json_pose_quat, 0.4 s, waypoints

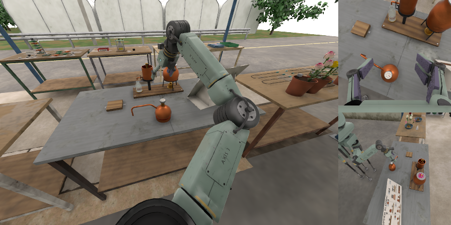R 852 -142 1077, 50 19 -85, 36 -93 0, 99. Base. Head -15 40. Camera 238 -22 1324, 74 -20 -64, -26 -97 0
{"arm": {"position": [0.852, -0.142, 1.077], "rotation": [0.049, -0.945, -0.174, -0.274], "gripper": 0.099}, "base": [0.000, 0.000, 0.000], "head": [-0.262, 0.698]}

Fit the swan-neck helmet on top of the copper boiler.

{"arm": {"position": [0.817, -0.135, 1.023], "rotation": [-0.021, -0.952, 0.062, -0.298], "gripper": 0.069}}
